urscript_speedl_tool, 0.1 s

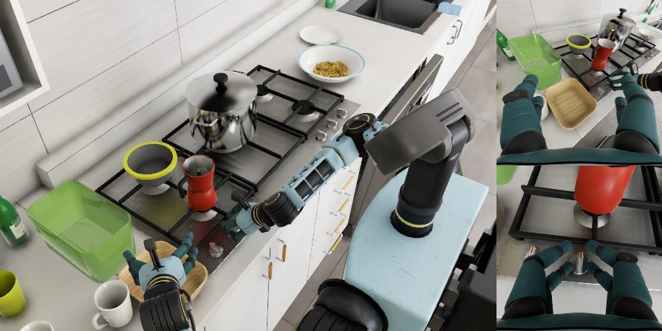R -55 1015 833, -58 72 39, 49 -7 87, 18, tips 19 -17 131, 19 17 131, -19 17 131, -19 -17 131. L -188 792 570, -21 44 87, 95 -11 28, 112, tips 19 66 131, 19 -66 131, -19 -66 131, -19 66 131. Camera 1067, -1 69 73, 100 1 0

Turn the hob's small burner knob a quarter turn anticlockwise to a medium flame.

speedl(in_tool([0.004, -0.001, 0.008, 0.00, 0.00, 0.00]), a=5) # right
rq_move(235) # right
set_thumb([0.000, 0.017, 0.000]) # right
set_index([0.000, -0.012, 0.000]) # right
set_middle([0.000, -0.012, 0.000]) # right
set_ring([0.000, 0.012, 0.000]) # right
speedl(in_tool([0.000, 0.000, 0.000, 0.00, 0.00, 0.00]), a=5) # left
rq_move(0) # left
set_thumb([0.000, 0.000, 0.000]) # left
set_index([0.000, 0.000, 0.000]) # left
set_middle([0.000, 0.000, 0.000]) # left
set_ring([0.000, 0.000, 0.000]) # left
